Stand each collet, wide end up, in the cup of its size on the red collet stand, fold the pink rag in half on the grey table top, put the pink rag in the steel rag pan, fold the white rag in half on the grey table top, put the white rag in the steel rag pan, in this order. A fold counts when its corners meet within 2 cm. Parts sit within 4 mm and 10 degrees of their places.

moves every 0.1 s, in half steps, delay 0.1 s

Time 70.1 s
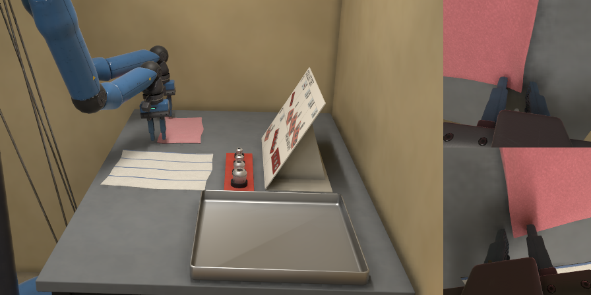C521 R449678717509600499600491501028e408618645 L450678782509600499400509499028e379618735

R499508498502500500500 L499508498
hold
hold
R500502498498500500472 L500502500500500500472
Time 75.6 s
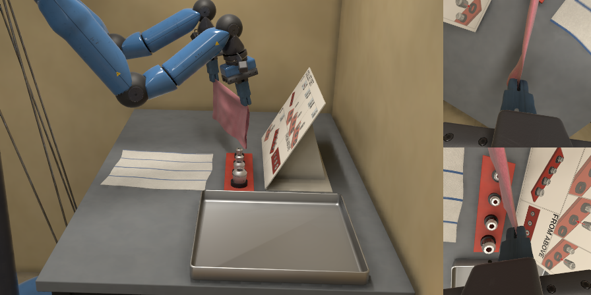C521 R521627660524597508590475536002e441609632 L497626720515599500408514463002e415599716

hold
hold
hold
hold
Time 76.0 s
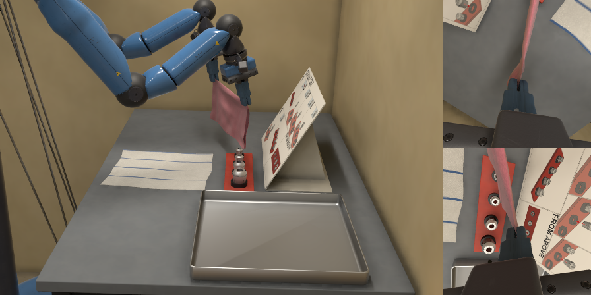C521 R521627660524597508590475536002e441609632 L497626720515599500408514463002e415599716

hold
hold
hold
hold
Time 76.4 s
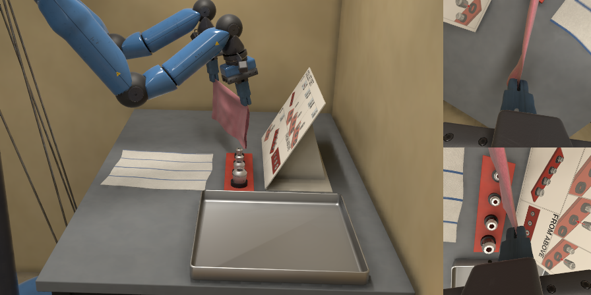C521 R521627660524597508590475536002e441609632 L497626720515599500408514463002e415599716

hold
B502494493
B505480477
B508464461
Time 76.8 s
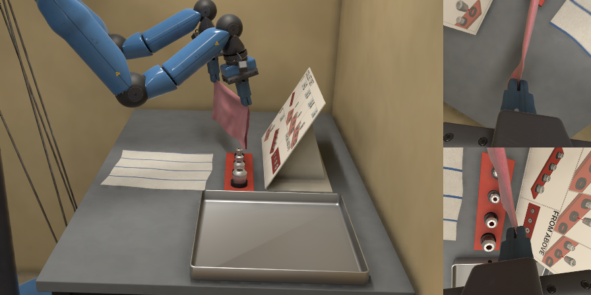C521 R522626656524597507590475534002e442609630 L498625717515599500407514465002e416599715

B510455452
L509500481503500503500 B510454450
B509460456
B506472470
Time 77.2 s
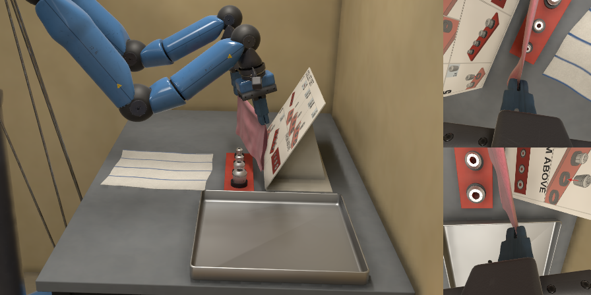C521 R533628613524597505595475521002e448609603 L518626677513599499403513479002e434598691

B503488486
B504492488
B510481476
B516466461
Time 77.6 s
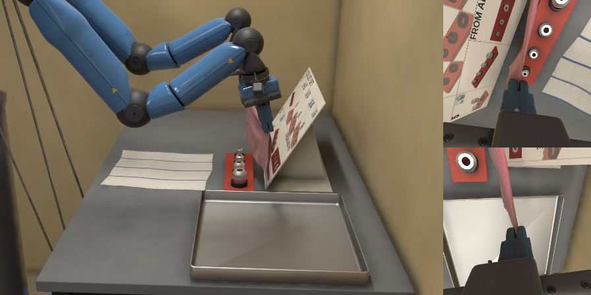C521 R533626599526597502595474516002e450609589 L522625664514599497402514484002e442598678

B519457452
B520455451
B517461458
B511475472
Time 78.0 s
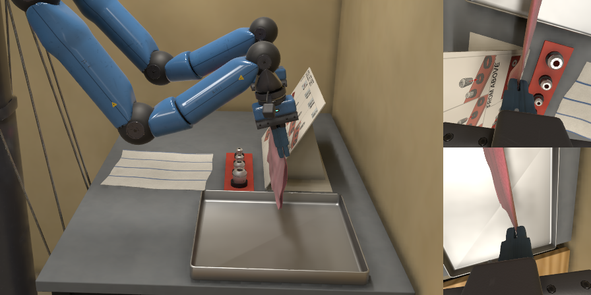C521 R540629556524597500597476501002e454609564 L539626621513599496401513499002e458598653

B503492489
L487492530
hold
hold
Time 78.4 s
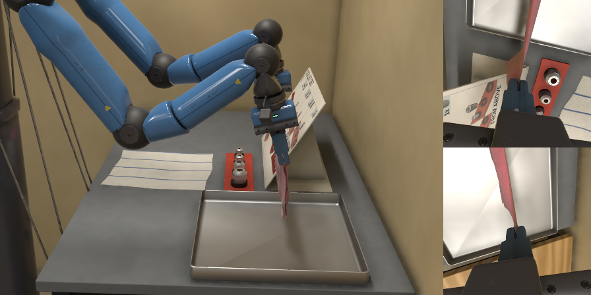C521 R537626550525597498597475499002e454609553 L538625615513599495401514502002e462598642

L508504485
hold
hold
hold
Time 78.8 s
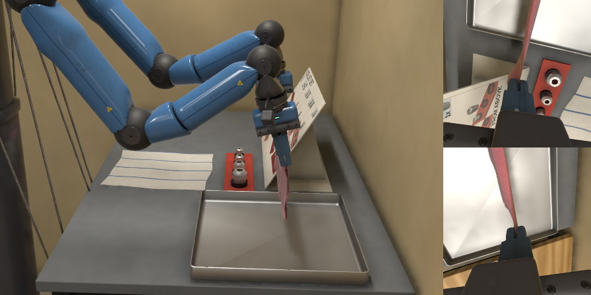C521 R539628547525597499597475498002e454609554 L540626613513599496401513502002e462598642

hold
hold
B500500500
hold
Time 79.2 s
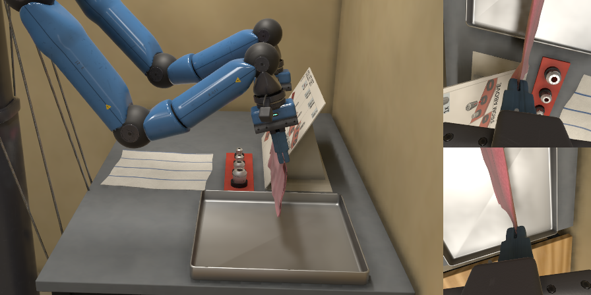C521 R538626550525597498597475499002e454609554 L539625615513599495401513501002e462598642

hold
hold
hold
hold
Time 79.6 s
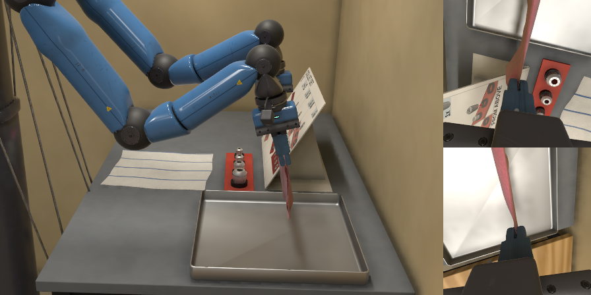C521 R538627548525597499597475498002e454609553 L539626613513599495401513502002e462598642

hold
hold
hold
hold
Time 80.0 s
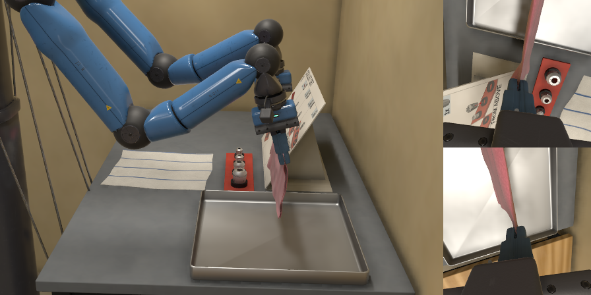C521 R538627549525597498597475498002e454609554 L539626614513599495401513502002e462598642

hold
hold
hold
hold
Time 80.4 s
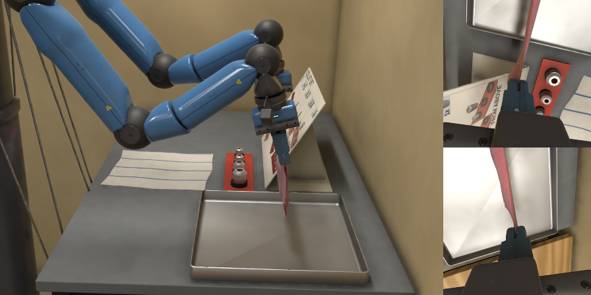C521 R538627549525597498597475498002e454609554 L539626614513599495401513502002e462598642

hold
hold
hold
hold
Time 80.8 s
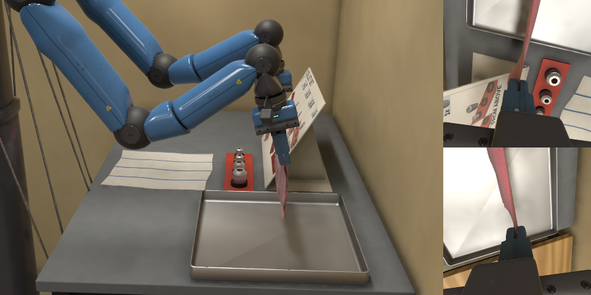C521 R538627548525597498597475498002e454609554 L539626614513599495401513502002e462598642

hold
hold
hold
hold
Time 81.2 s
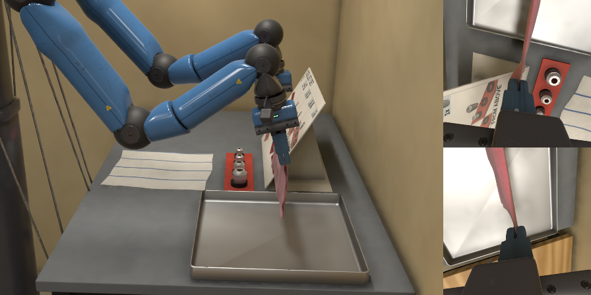C521 R538627549525597498597475498002e454609554 L539626614513599495401513502002e462598642

hold
hold
hold
hold
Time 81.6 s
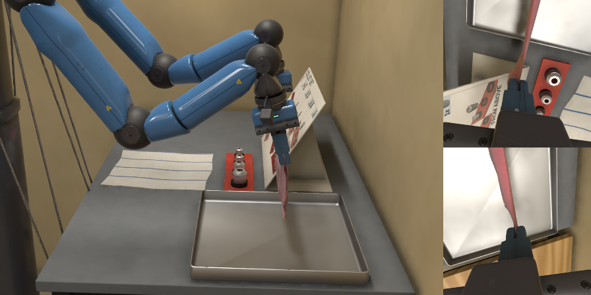C521 R538627549525597498597475498002e454609554 L539626614513599495401513502002e462598642

hold
hold
hold
hold
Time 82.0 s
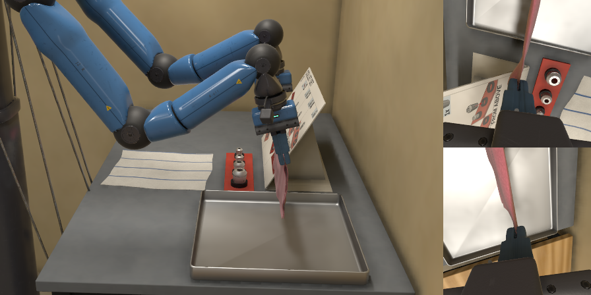C521 R538627549525597498597475498002e454609554 L539626614513599495401513502002e462598642

hold
hold
hold
hold
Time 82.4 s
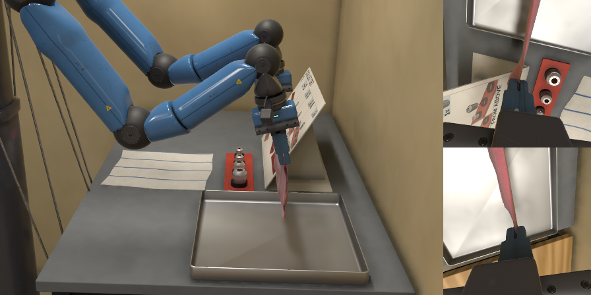C521 R538627549525597498597475498002e454609554 L539626614513599495401513502002e462598642

hold
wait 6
R513500487 L516498485499500496500
R531500473500500502500 L537498468496500491500
R550500456 L559500452495502488500
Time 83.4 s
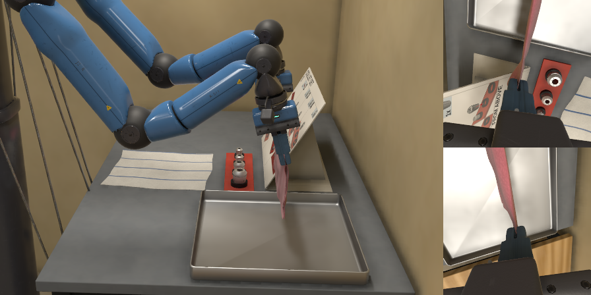C521 R539627548525597498597475498002e455609553 L541625613514599495401515501002e463598642

R564500446500502502500 L576500440494502484500
R572498439499502504500 L582498431492502482500
R575498436499502504500 L584500432491502479500
R570498441 L579502435491502479500
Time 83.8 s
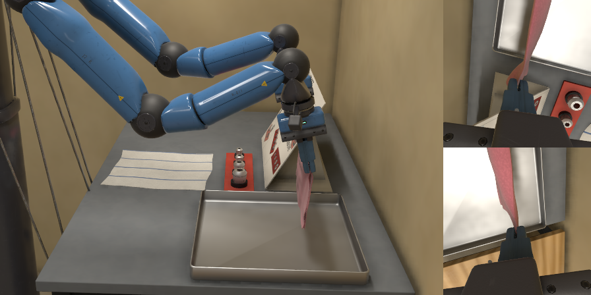C521 R553627536522598498598478498002e466599548 L556626601524597490403524502002e470587636

R565498444498502501500 L572506441490500481500
R554520453498502501500 L549534458491500479500
R539548466500502502500 L524570477491502479500
R509566481499502506500 L490578491494502490500
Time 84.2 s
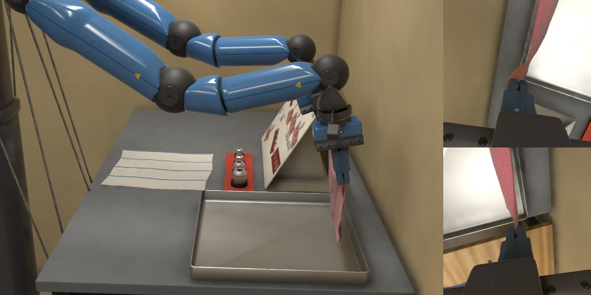C521 R567629524519598497598481497002e478582541 L571629588537591484407538500002e476574631

R479564495499500512500 L459562500502500507500
R450554502503500515500 L444542503508500518500
R429536504503502515500 L444524503511500523500
R421528504503500515500 L442518502512500528500
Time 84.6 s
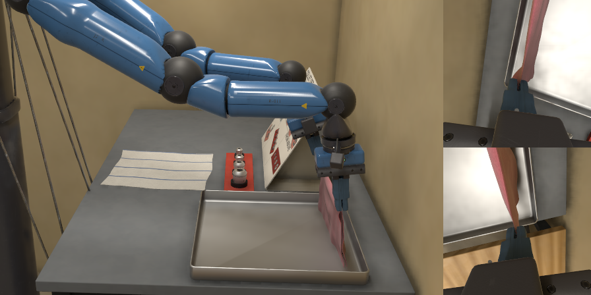C521 R564643522511599498599489496002e479580540 L565644587535592484407535501002e472581631

R421526504503500513500 L437520504514500528500
R423534504504500511500 L437524504512500528500
R427542503502500509500 L439530504510500525500
R436552503 L439542504509500521500
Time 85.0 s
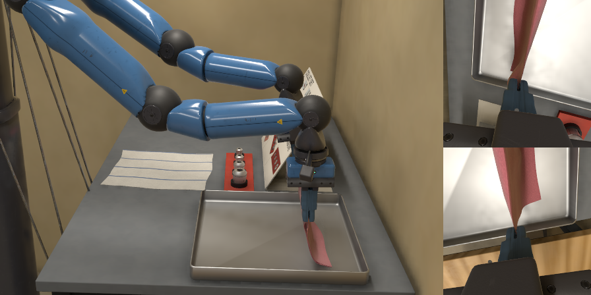C521 R547650523502600500600498496002e468595541 L552649588515599493401516503002e472579628

R444560503 L437556504507500514500
R452566503 L441568504504502509500
R458568502 L450574504
R461562501 L454570503501500502500
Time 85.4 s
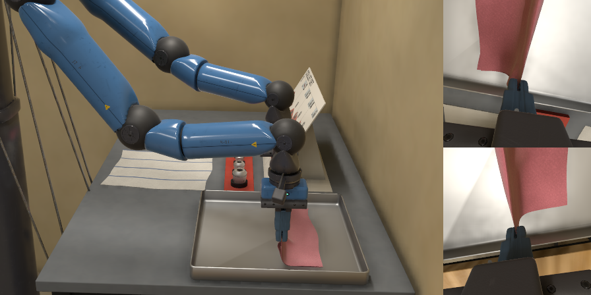C521 R534663523500600500600500496002e457606543 L538661588504600498400504504002e468585628

R461552501 L456562502501500502500
R465540502 L461548501503500503500
R471530501500500500526 L467536500503500505526
R482518500 L479520501
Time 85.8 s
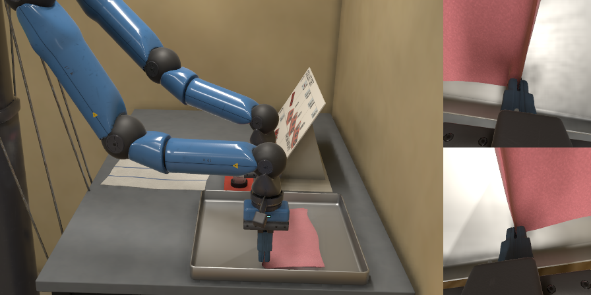C521 R526675524500600500600500496002e448612544 L529675589502600500400502504002e462592628

hold
R496510501 L500502500
hold
hold
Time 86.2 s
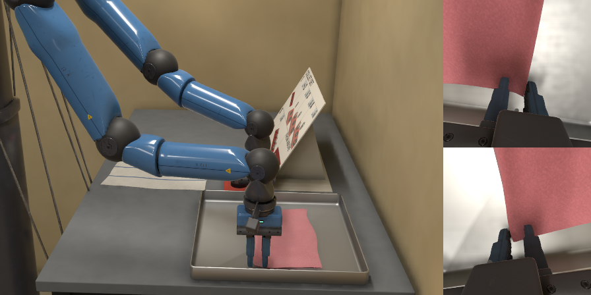C521 R523678524500600500600500496028e446613544 L526678589500600500400500504028e461593628

hold
hold
hold
R500498500
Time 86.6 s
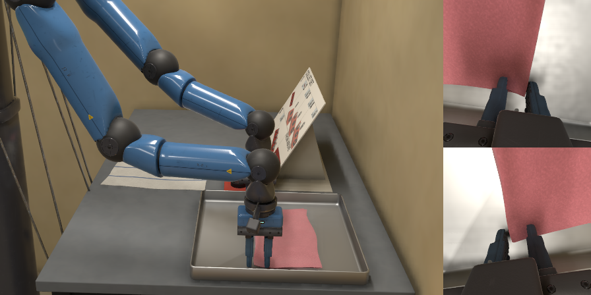C521 R523678524500600500600500496028e446613544 L526678589500600500400500504028e461593628

hold
hold
hold
hold
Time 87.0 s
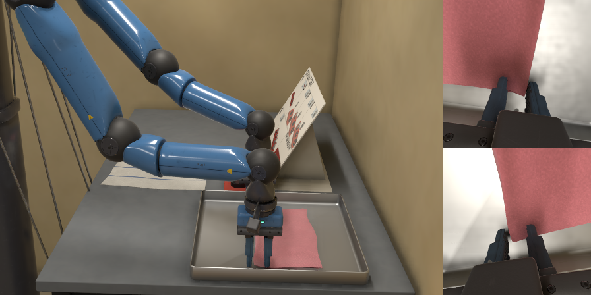C521 R523677524500600500600500496028e446613544 L526678589500600500400500504028e461593628

hold
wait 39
L498498500
R498498500 L499498498
hold
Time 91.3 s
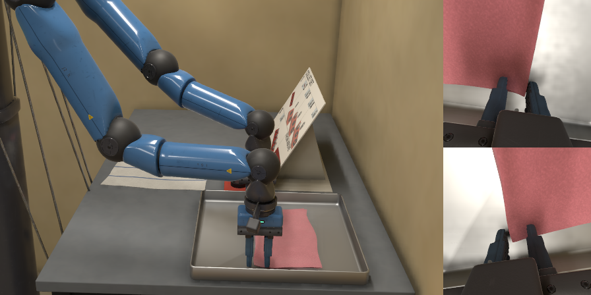C521 R523677524500600500600500496028e446613544 L526677589500600500400500504028e461593628

hold
R500478500 L500478500
R498452501500502500500 L500452502
R491430512500504500500 L493432513500502500500
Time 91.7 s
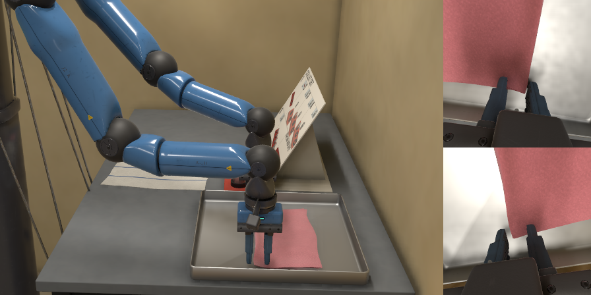C521 R523674523500600500600500496028e446613544 L526674589500600500400500504028e461594628

R482420524500504500504 L483420527500506500503
R464436549500504500500 L470434555500506500500
R444462577500506502506 L455462584500504502506
R434482593500506500500 L447482602501504502500
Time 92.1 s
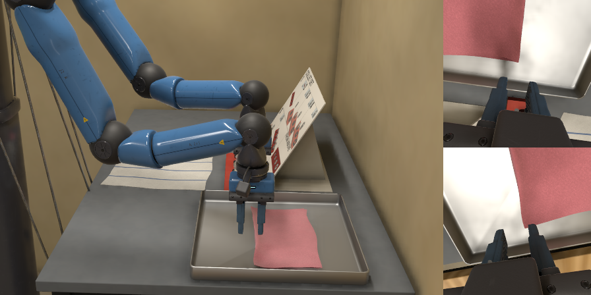C521 R517659531501600500600499492034e442616547 L522659597501600500400501508032e453603635

R432492597499504496503 L446492606502506500500
R430498596499504494500 L444498606502506500500
R432500595501504494500 L444500604500504502505
R432500595503504495500 L444500604500504498500
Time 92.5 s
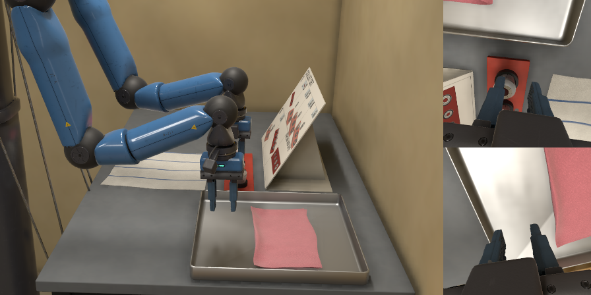C521 R502657552505600499599495489037e425622555 L509657620501600500401501511039e439616648

R432500597503506495505 L446498604499506494503
R432500597505506497500 L446498604499506494500
R430498596504504499503 L446498604501504494500
R430498596504504501500 L446498604501504494500
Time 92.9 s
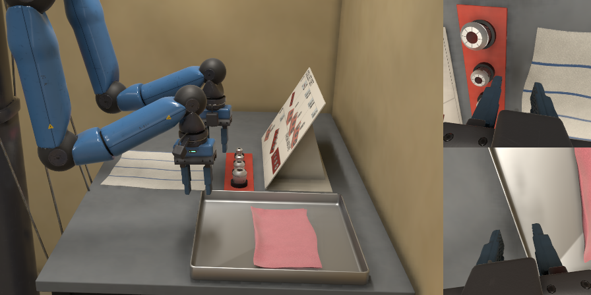C521 R487657573508600501598492484045e410625558 L497657643505600498401505515042e422623659

R432500597506504501500 L446498604503504497505
R435500591506504501500 L449500601505504497500
R439500584506504501503 L453500594505504497500
R449500568 L462500573504504499500
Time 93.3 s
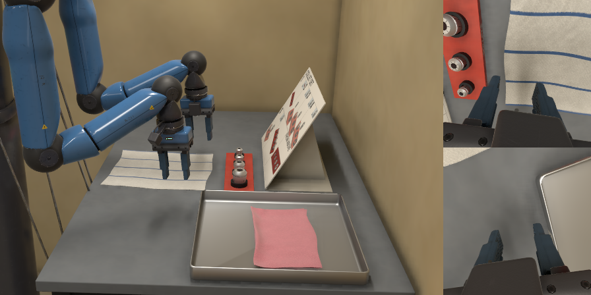C521 R472656594508600503598492481048e402625556 L486656665509600500402509518047e407625664

R466500547503502503500 L473500551
R481502526 L485500527
L496500509
hold
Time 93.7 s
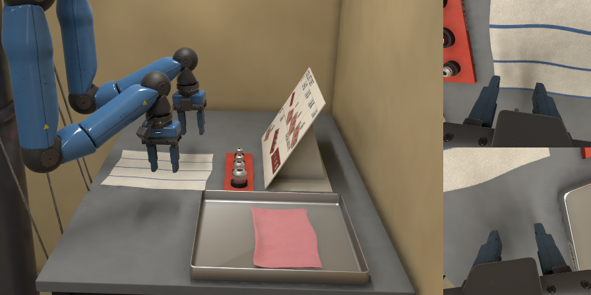C521 R466656603507600505598494479048e401625555 L481656675509600501402509520047e401625664

hold
hold
B496503506
B487510518
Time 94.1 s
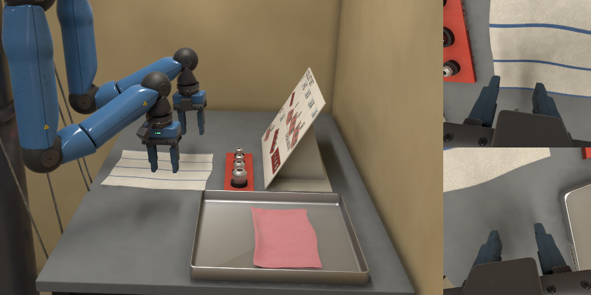C521 R466657603507600505598494480048e401625555 L481656675509600501402509520047e401625664

B477517529
B473520535
B474519534
B481514526
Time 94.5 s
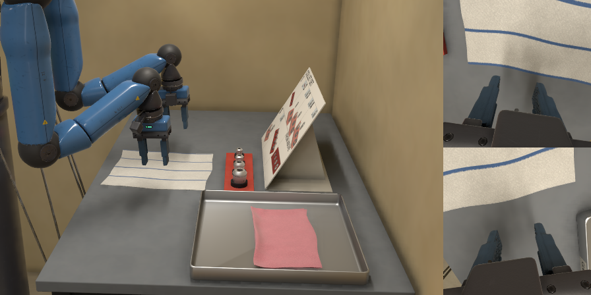C521 R456656618507600506599494489048e396625563 L464656691509600502401508511047e388625672

B491506512
hold
hold
hold
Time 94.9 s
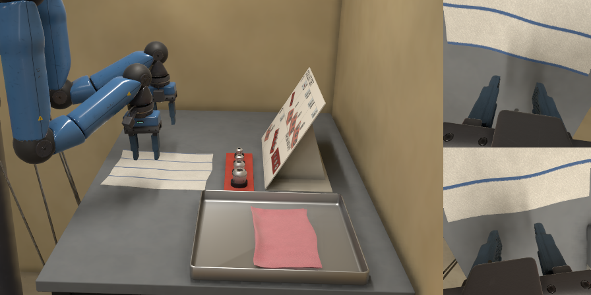C521 R452656623507600506599494492048e393625568 L458656696509600502401509507047e380625676

hold
hold
hold
hold
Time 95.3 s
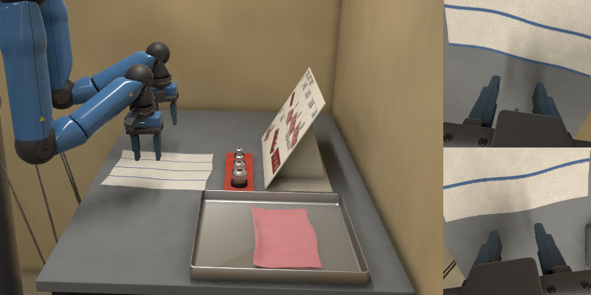C521 R452656623507600506599494492048e394625567 L458656696509600502401509507047e380625676

hold
hold
R501520502498500501500 L502520492499500504500
R502542509495500505500 L499542487499500506500
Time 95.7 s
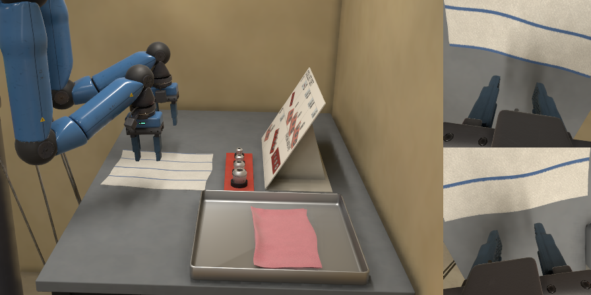C521 R452657622506600506600494492048e393625567 L458657695508600502401508507047e380625676

R505562514492500508500 L499564479498502510500
R507576514492502508500 L502576474497502512500
R506572508497502505500 L505572481498500508500
R505558503500500502500 L503562488499500504500
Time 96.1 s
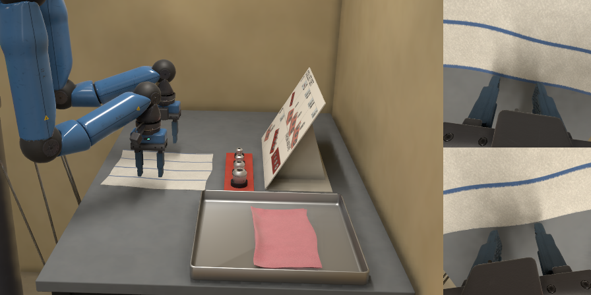C521 R453672625500600500600499491048e396625570 L458672691501600501400501508047e380625676

R502542500 L499544496
R498528500500500500492 L498528500499500498493
R496514499 L498514501
R498508500500500500490 L498508501500500500490
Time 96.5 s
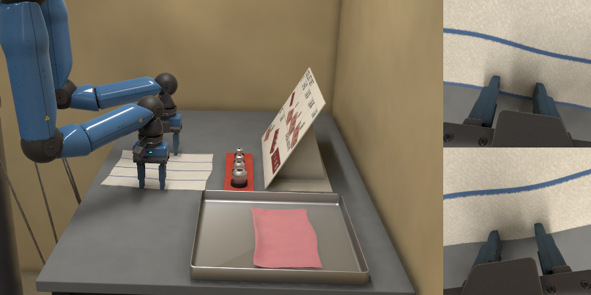C521 R454680625500600500600500491048e396625570 L459680690500600500400500508045e380625676

R500508500500500500490 L502508500500500500490
R502508500500500500490 L504508501500500500490
R502508499500500500490 L504508501500500500492
R502508499500500500490 L504508501500500500490
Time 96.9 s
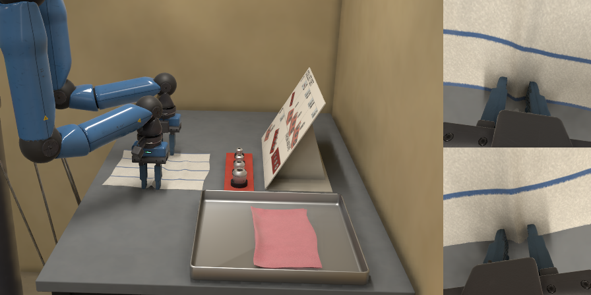C521 R453680625500600500600500492028e396625570 L458680690500600500400500508025e380625676

R502508499498500500490 L502508500500500500490
R502508500498500500490 L500508500500500500490
R502508499
R500508498500500500494 L500508502500500502495
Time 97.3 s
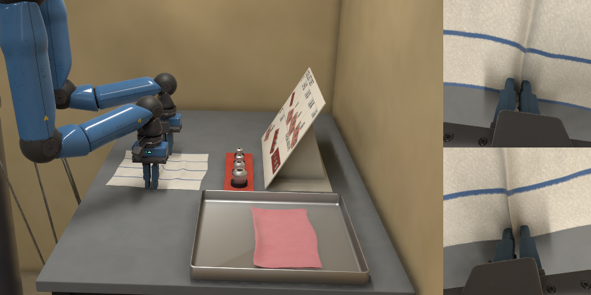C521 R453680625500600500600500492011e396625570 L459680690501600500400501508010e380625676

R502508499500500500494 L500508502500500502495
L500508500
hold
R500508498 L500508502
hold
